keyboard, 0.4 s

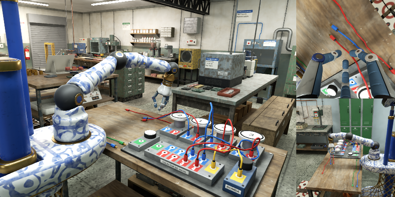R 79 392 1245, -26 96 11, 89 28 -37, 24, tips 0 -20 147, 17 10 147, -17 10 147. Base. Camera 1363, 1 26 96, 100 -3 0

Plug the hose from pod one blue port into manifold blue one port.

> a4 f49 w14 e3 j1
